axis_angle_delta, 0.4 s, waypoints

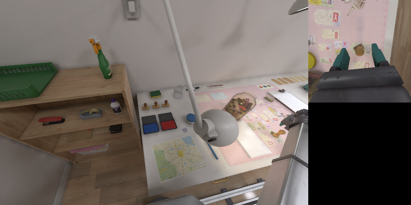R 831 386 109, 54 5 -84, 20 -98 7, 60. Base. Camera -30 247 672, 12 65 -75, 98 -19 0

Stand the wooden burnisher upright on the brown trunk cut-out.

position: 0.0 0.0 2.4; rotation: -0.10 1.00 0.01 1.2
base: 0.0 0.0 0.0
